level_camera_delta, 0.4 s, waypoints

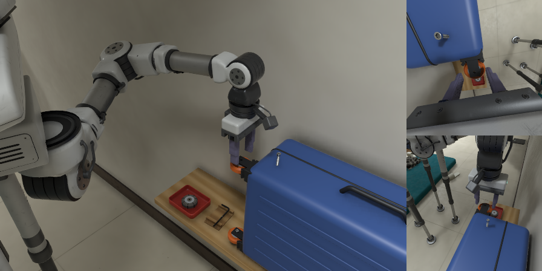R 87 527 682, 1 100 1, -65 1 -76, 52. Base. Camera 878, -1 57 82, 100 2 0

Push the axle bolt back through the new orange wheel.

R518458485499422499482 B500500500
